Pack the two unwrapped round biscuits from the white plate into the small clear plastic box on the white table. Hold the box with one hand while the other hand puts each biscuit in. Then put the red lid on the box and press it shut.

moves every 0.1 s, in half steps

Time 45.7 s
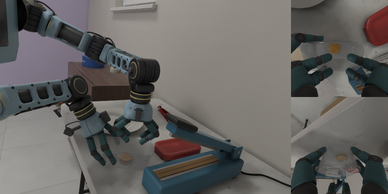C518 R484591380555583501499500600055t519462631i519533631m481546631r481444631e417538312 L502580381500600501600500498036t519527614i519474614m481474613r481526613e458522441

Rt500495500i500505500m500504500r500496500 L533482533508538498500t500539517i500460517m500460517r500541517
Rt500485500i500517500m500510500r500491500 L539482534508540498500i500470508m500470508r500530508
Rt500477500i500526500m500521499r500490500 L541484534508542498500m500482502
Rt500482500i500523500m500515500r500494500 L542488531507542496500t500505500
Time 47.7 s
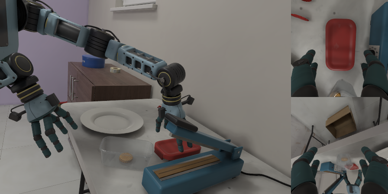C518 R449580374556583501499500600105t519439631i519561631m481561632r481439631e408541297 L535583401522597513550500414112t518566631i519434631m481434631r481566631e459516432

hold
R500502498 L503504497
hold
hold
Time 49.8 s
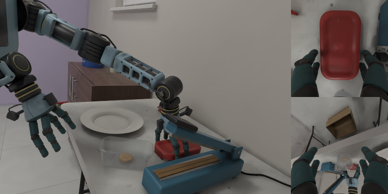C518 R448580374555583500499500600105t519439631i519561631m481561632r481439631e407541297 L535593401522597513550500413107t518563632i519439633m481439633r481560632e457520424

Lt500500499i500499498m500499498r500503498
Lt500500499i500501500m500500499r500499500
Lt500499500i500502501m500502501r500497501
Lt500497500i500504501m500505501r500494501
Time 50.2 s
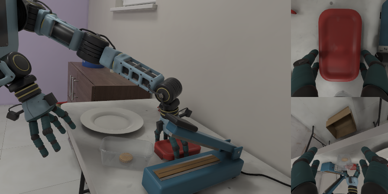C518 R448580374555583500499500600105t519439631i519561631m481561632r481439631e407541297 L535594401523597513550500413104t518561632i519441633m481440632r481558632e456520423

Lt500497501i500504501
hold
Lt500503498i500494497m500496498r500506498
Lt500492498m500495498r500505498
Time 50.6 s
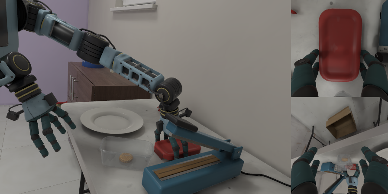C518 R448580374555583500499500600105t519439631i519561631m481561632r481439631e407541297 L535594401523597513550500413102t519560632i519442633m481441632r481559632e456520423

Li500494498r500504499
Lt500489499
Lt500500501i500507501m500507501r500493501
Lt500500501i500514502m500515503r500487502
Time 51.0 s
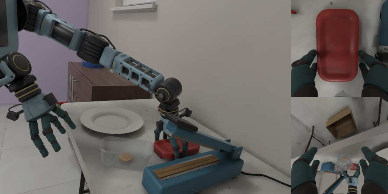C518 R448580374555583500499500600105t519439631i519561631m481561632r481439631e407541297 L535594401523597513550500413096t519552631i519440631m481439631r481559632e456520423

Lt500497502i500518503m500520504r500482503
Lt500492501i500512502m500514502
Li500509502m500510502r500489502
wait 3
L505486495
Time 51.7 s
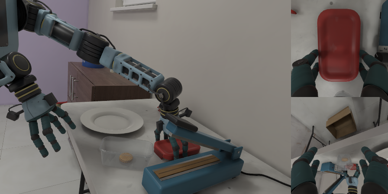C518 R448580374555583500499500600105t519439631i519561631m481561632r481439631e407541297 L535593401522597513550500413093t519553631i519443632m481443632r481554632e456520422

L503462495
L501432494
L494410493500502500500
L474404486500508500500
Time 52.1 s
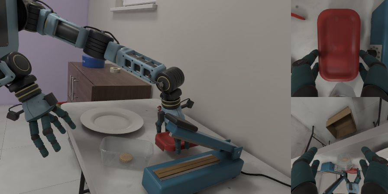C518 R448580374555583500499500600105t519439631i519561631m481561632r481439631e407541297 L534583400523596513549500413093t519553631i519443632m481443632r481554633e459517431

L451410475500516502500
L421438463500524502500
L399464456500532502500
L386488451500536502500
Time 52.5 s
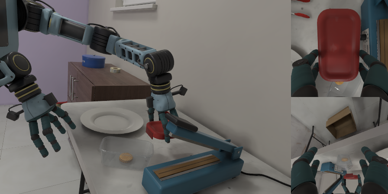C518 R448580374555583501499500600105t519439631i519561631m481561632r481439631e407541297 L522573394525596510538500407093t519553631i519443632m481443632r481554633e461513444

L379500448500540502500
L378504446500540502500
L378506446500540502500
L381506448501540504500
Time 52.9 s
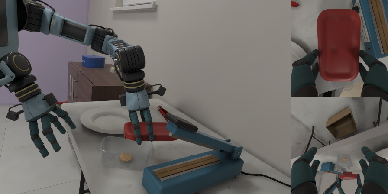C518 R448580374555583501499500600105t519439631i519561631m481561632r481439631e407541297 L504573386527596505517500401093t519553631i519443632m481443632r481554633e460514451

L390508450501538504500
L412520459501530504500
L440530471500520502500
L465528482499512502500
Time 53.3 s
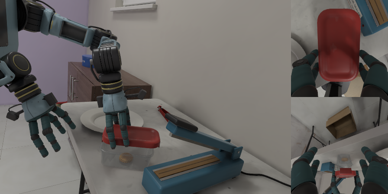C518 R448580374555583500499500600105t519439631i519561631m481561632r481439631e407541297 L491575381527596501502501400093t519553631i519443632m481443632r481554633e459516452

hold
L495510495
hold
L501504498
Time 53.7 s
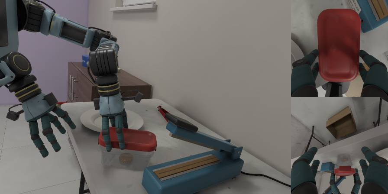C518 R448580374555583500499500600105t519439631i519561631m481561632r481439631e407541297 L489577380526597500500500400093t519553631i519443632m481443632r481554633e459517452

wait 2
L501508498
L503512495
L503516495
L503518497
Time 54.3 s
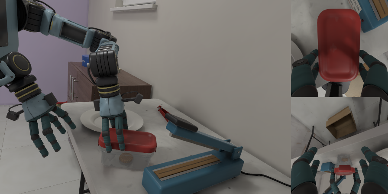C518 R448580374555583500499500600105t519439631i519561631m481561632r481439631e407541297 L489578380526597500500500400093t519553631i519443632m481443632r481554633e459517452

L501518498
L501518498
L501518498
L501518498
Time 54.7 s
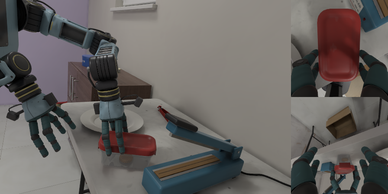C518 R448580374555583500499500600105t519439631i519561631m481561632r481439631e407541297 L489580380526597500500500400093t519553631i519443632m481443632r481554633e459518452

L501516498
L501516498
L501502498
hold
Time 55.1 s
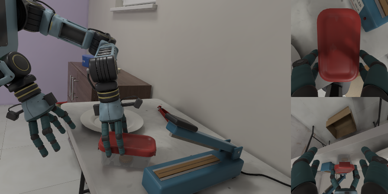C518 R448580374556583500499500600105t519439631i519561631m481561632r481439631e407541297 L489581380526597500500500400093t519553631i519443632m481443632r481554633e459519452

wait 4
Lt500495501i500507501m500507501r500493501
Lt500498500i500502500m500502500r500498500
Lt500501500i500499500m500499500r500501500
Lt500504500i500497500m500497500r500504500
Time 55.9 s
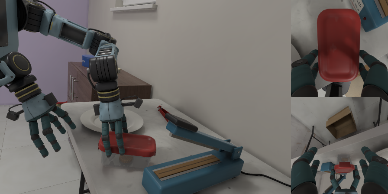C518 R448580374555583500499500600105t519439631i519561631m481561632r481439631e407541297 L489581380526597500500500400096t519554631i519442632m481441631r481555632e459519452

Lt500507501i500495501m500495501r500506501
Lt500510500i500493500m500493500r500510500
Li500496500r500507499
Lt500504499i500499499m500498499r500503498
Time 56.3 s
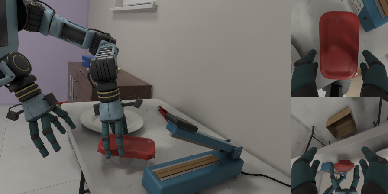C518 R448580374555583500499500600105t519439631i519561631m481561632r481439631e407541297 L489581380526597500500500400112t519564631i519436632m481434632r481564632e459519452

Lm500501500
Li500500499m500502500r500500499
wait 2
L503500497500500502500
L507486496502500508500
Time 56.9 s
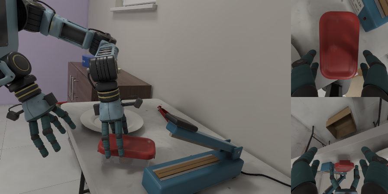C518 R448580374555583500499500600105t519439631i519561631m481561632r481439631e407541297 L489581380526597500500500400112t519564631i519436631m481436632r481564631e459519452

L516472496502500516500
L528464497502500524500
L536466498501498531500
L543472500500498533500
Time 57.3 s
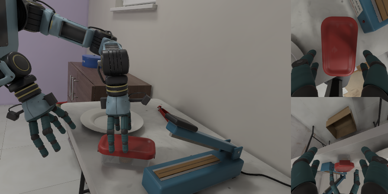C518 R448580374555583500499500600105t519439631i519561631m481561632r481439631e407541297 L492576380515599501500501400112t519564631i519436631m481436632r481564631e460516450

L543478498500500533500
L531486499499500523500
hold
L508500498
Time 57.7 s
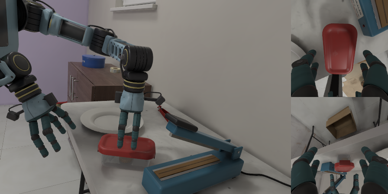C518 R448580374555583500499500600105t519439631i519561631m481561632r481439631e407541297 L497573380501600500500500400112t519564631i519436631m481436632r481564631e460515445

L503502497
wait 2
Lt500499501
Lt500483506i500509504m500507503r500492504
Lt500455509i500526509m500526508r500474509
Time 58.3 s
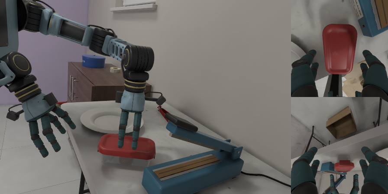C518 R448580374555583500499500600105t519439631i519561631m481561632r481439631e407541297 L497573380500600500500500400108t519561633i519437631m481437632r481563632e460515445

Lt500430501i500540509m500539509r500460509
Lt500418482i500543506m500544506r500456505
Lt500437475i500536501m500536501r500466501
Lt500466481i500521499m500520499r500479499
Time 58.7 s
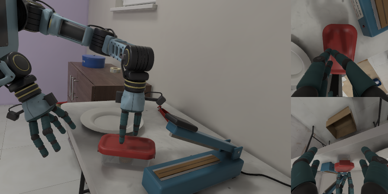C518 R448580374555583500499500600105t519439631i519561631m481561632r481439631e407541297 L497573380500600500500500400000t519482629i519472641m481479641r481521640e460515445

Lt500482488i500517499m500509499r500489499
Lt500495495i500543490m500530489r500471490
Lt500505500i500580441m500564440r500437444
Lt500514502i500570389m500551388r500449390
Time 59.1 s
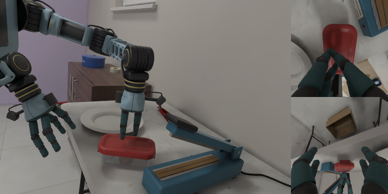C518 R448580374555583500499500600105t519439631i519561631m481561632r481439631e407541297 L497573380501600500500500400000t519488632i519480641m481495638r481505638e460515445

Lt500516500i500547375m500532375r500467376
Lt500507497i500535377m500529375r500469375
Lt500501497i500531382m500533377r500470375
Lt500484495i500509393m500533378r500471375
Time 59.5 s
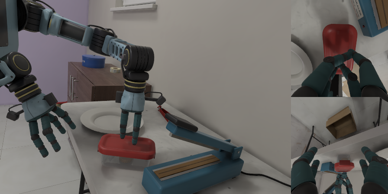C518 R448580374555583500499500600105t519439631i519561631m481561632r481439631e407541297 L497573380501600500500500400000t519530637i519524619m481495637r481503637e460515445

Lt500478495i500502399m500532378r500472375
Lt500474495i500497406m500531378r500473376
L504506501t500471495i500493413
L505510503t500471496m500530379r500474376
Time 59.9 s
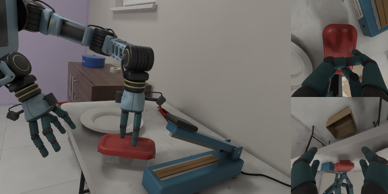C518 R448580374555583500499500600105t519439631i519561631m481561632r481439631e407541297 L497573380501600500500500400000t519538636i519533599m481495636r481503635e460515445

L506514507t500470496i500490419m500529379r500475377
L504514507t500472497i500487420m500528380r500476377
L504514507t500471496i500487422m500527380r500477378
L504514507t500475498
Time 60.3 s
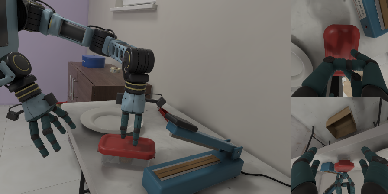C518 R448580374555583500499500600105t519439631i519561631m481561632r481439631e407541297 L497575382500600500500500400000t519534634i519533587m481495633r481503633e460515446

L506514509t500480498i500486428
L506516507t500478497i500490432m500526383
L505516503t500478496i500488434r500478381
L504516499i500486432m500526385r500480381
